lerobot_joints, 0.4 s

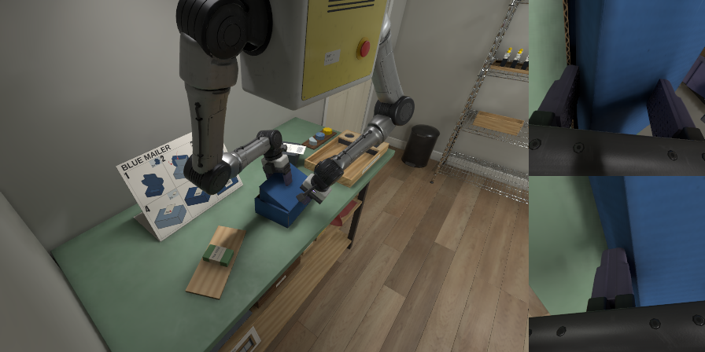R joints -19 31 -75 103 -37 -62 -11, 45 -99 66, 40 9 -91, 89 21 41, 0. L joints 12 7 -77 90 30 -86 -3, 164 -71 108, -28 -7 -96, -93 -22 29, 70. Torso joints 766. Base. Camera -437 538 768, 60 -53 -60, -67 -74 -1
{"right_j1.pos": -18.7, "right_j2.pos": 31.4, "right_j3.pos": -75.3, "right_j4.pos": 102.5, "right_j5.pos": -36.9, "right_j6.pos": -61.6, "right_j7.pos": -10.7, "right_grip.pos": 0, "left_j1.pos": 12.1, "left_j2.pos": 7.1, "left_j3.pos": -76.8, "left_j4.pos": 89.7, "left_j5.pos": 30.4, "left_j6.pos": -86.2, "left_j7.pos": -2.6, "left_grip.pos": 75, "t1.pos": 765.6, "forward.pos": 0.0, "left.pos": 0.0, "turn_left.pos": 0.0}

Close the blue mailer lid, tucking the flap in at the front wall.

{"right_j1.pos": -18.7, "right_j2.pos": 31.5, "right_j3.pos": -75.3, "right_j4.pos": 102.6, "right_j5.pos": -37.0, "right_j6.pos": -61.5, "right_j7.pos": -10.7, "right_grip.pos": 0, "left_j1.pos": 13.7, "left_j2.pos": 7.7, "left_j3.pos": -78.5, "left_j4.pos": 91.7, "left_j5.pos": 23.9, "left_j6.pos": -87.2, "left_j7.pos": 0.0, "left_grip.pos": 87, "t1.pos": 765.4, "forward.pos": 0.0, "left.pos": -0.1, "turn_left.pos": 0.0}
